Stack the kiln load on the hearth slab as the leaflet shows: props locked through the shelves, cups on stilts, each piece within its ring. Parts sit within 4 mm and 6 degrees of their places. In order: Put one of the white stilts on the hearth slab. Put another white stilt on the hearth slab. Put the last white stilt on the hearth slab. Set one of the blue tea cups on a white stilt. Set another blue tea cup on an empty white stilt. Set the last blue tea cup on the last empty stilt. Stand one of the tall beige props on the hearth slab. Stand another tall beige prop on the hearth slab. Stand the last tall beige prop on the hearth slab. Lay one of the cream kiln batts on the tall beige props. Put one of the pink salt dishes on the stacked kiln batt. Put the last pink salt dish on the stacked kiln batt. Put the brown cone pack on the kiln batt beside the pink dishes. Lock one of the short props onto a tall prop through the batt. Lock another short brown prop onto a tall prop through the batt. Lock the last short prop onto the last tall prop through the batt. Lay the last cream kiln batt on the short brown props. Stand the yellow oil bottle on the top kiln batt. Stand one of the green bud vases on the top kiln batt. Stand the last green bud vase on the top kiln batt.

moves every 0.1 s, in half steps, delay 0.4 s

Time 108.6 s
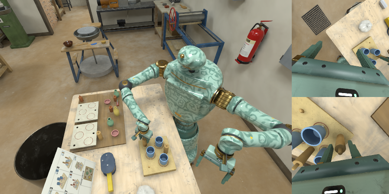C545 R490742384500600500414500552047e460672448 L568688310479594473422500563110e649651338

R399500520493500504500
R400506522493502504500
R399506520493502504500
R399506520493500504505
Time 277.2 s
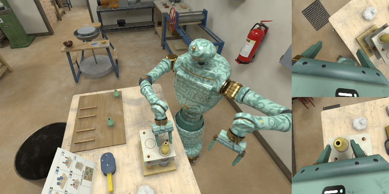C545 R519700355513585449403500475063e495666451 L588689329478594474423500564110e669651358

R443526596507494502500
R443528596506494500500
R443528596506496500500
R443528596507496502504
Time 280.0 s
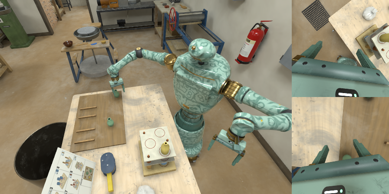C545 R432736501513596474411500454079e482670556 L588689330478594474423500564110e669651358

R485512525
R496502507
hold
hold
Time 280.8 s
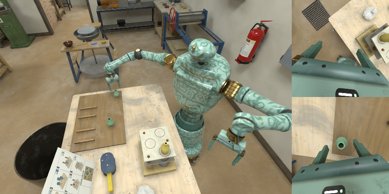C545 R422742518512597477412500452079e481672554 L588689330478594474423500564110e669651358

R500556500
R500542500
R500530500
R502522499
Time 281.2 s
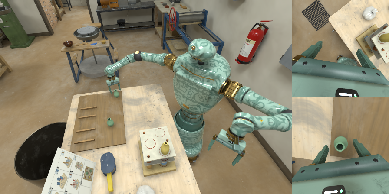C545 R421754519513597477412500452079e480677550 L588689330478594474423500564110e669651358

R501512502
hold
hold
R502498499500500500468
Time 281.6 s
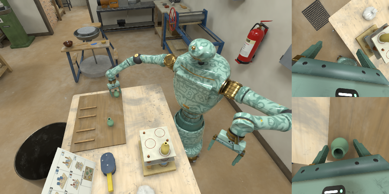C545 R421761519513597477412500452079e479681548 L588689330478594474423500564110e669651358

hold
hold
hold
hold
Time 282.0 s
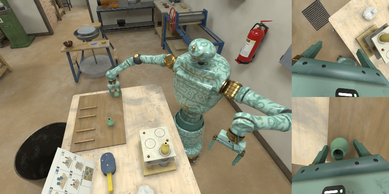C545 R421762519512597478412500452072e479681548 L588689330478594474423500564110e669651358

hold
R508474485500500500504
R519452465
R532448440
R542454418
R548458408
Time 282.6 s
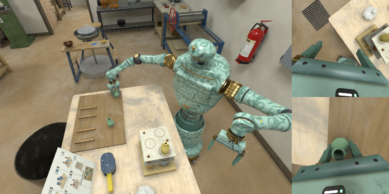C545 R421762518513597478412500452052e479680549 L588689330478594474423500564110e669651358

R549460406
R549462406
R550462408
R550460408
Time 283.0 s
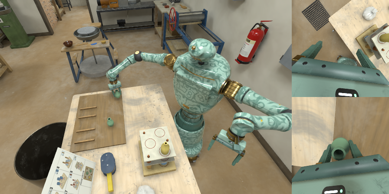C545 R427752506512597478412500452051e480676552 L588689330478594474423500564110e669651358

R548462408e481502466
R547462407
R548462408
R550462410
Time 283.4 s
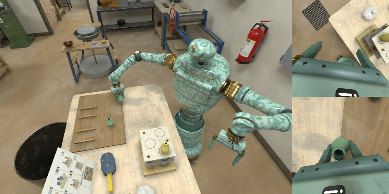C545 R439743483512597478412500452051e478676549 L588689330478594474423500564110e669651358

R550462408500500500500
R549462406
R548462408
R548462408
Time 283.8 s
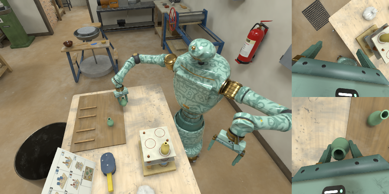C545 R449735463512597477412500452051e474677538 L588689330478594474423500564110e669651358

R550462408
R550462408500500500500
R548462408
R548462410
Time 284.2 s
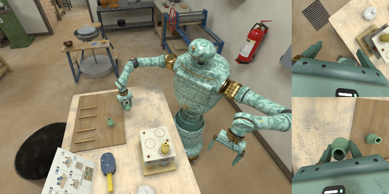C545 R460727442512597477412500452051e470678522 L588689330478594474423500564110e669651358

R548462408
R548462408
R550462408
R549466406
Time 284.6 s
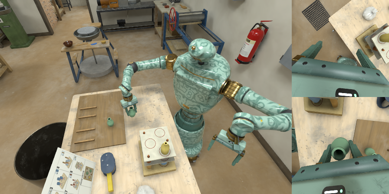C545 R469720424512597478412500452051e468676507 L588689329478594474423500564110e669651358

R549474406
R548484404
R550490403
R552494401
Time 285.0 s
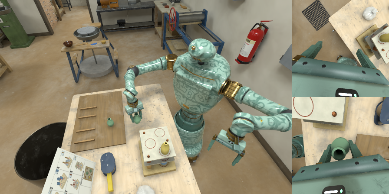C545 R481711401512597478412500452051e474670481 L588689329478594474423500564110e669651358

R549498406
R538500424
R526500446
R512498471
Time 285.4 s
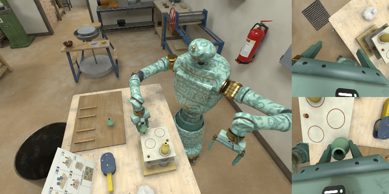C545 R492708379512597478412500452051e486667460 L588689329478594474423500564110e669651358

hold
hold
hold
hold
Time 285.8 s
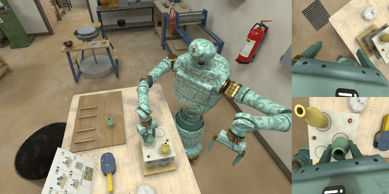C545 R500708364512597478412500452051e499665448 L588689329478594474423500564110e669651358

R501500502
R501506504499500498500
R502518508499500496500
R503524510499500496500
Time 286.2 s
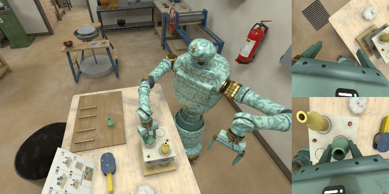C545 R500708364512597477412500453051e499665448 L588689329478594474423500564110e669651358

R502524506
R501520502
R500516500
R501512502
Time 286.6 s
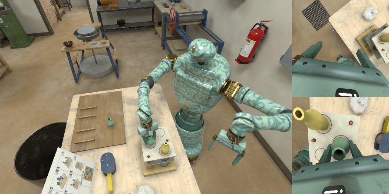C545 R500711365514596477412501453051e497668449 L588689329478594474423500564110e669651358

hold
R501502502
hold
hold
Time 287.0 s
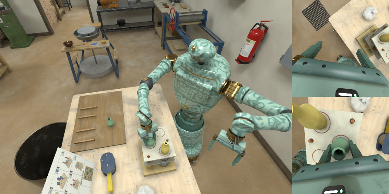C545 R500715365514596477412501452052e497670450 L588689329478594474423500564110e669651358

R501502502500500500516
hold
hold
hold
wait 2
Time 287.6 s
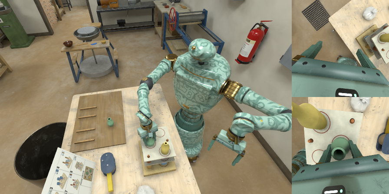C545 R500716365514596477412501453068e497670450 L588689329478594474423500564110e669651358

R500470500
R499436502e501458496
R492414509500502500500
R480412518500506500500
R456448540502512499500
R430494561502518499503
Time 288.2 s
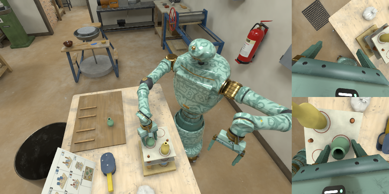C545 R500713365514596477412501453067e497669450 L588689329478594474423500564110e669651358

R420526568500522500500
R420542568500522500506
R422548567502520499500
R425546564502520499508
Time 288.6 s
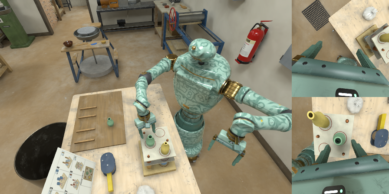C545 R493697371512596476409501459067e489661457 L588689329478594474423500564110e669651358

R424546567502522499500
R424546567500522500500e468520568
R423546565500520500500
R425546564500520500500
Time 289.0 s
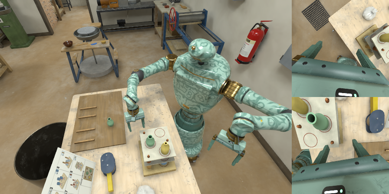C545 R476706386508596475403501474076e478667472 L588689329478594474423500564110e669651358

R425546564500520500500
R424546567502520501503
R424546567502522501500
R423546565500522500500
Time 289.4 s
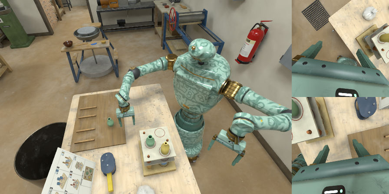C545 R459717400504596474401501490075e472672486 L588689330478594474423500564110e669651358

R423544565500520500500
R425544564501520502500
R425546564501522502500
R429544561500520500500
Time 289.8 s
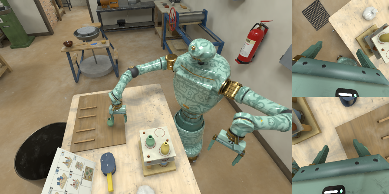C545 R442727415499597474400501506078e470677497 L588689330478594474423500564110e669651358

R442538551501516502500
R462528532499510502500
R482516516499506502500
R493504506
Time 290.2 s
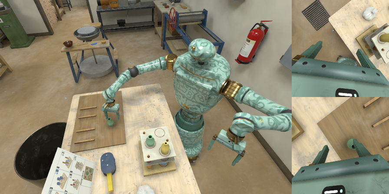C545 R425737429495597475402501521078e470681502 L588689330478594474423500564110e669651358

hold
hold
R503520497
R504542493
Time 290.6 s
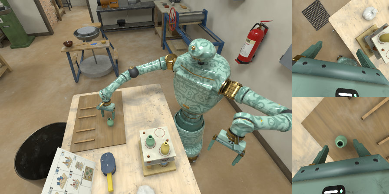C545 R418743435493597475404500528078e470683503 L588689330478594474423500564110e669651358

R503558495
R502562499500500500500
R502554499e509518481
R500538500e506510484
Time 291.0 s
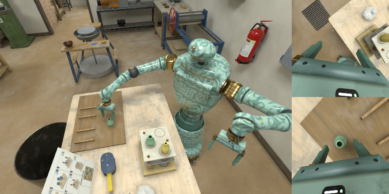C545 R418744435493597475404500528078e470684502 L588689330478594474423500564110e669651358

R500526500
R501522502
R500512500
hold
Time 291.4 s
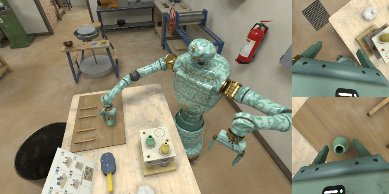C545 R419758434493597475404500528078e473689497 L588689330478594474423500564110e669651358

hold
R501498502500500500468
hold
hold
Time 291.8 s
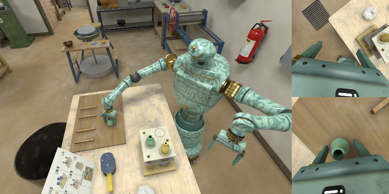C545 R419762434493597475404500528078e473691496 L588689330478594474423500564110e669651358

hold
hold
hold
R511474495500500500504
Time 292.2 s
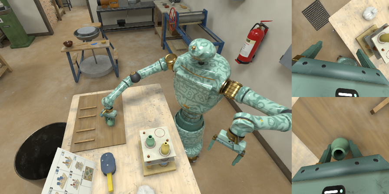C545 R419762434493597475404500528052e473691496 L588689329478594474423500564110e669651358

R526450488
R549438477
R569438467
R578438462
R580440461
R580442461
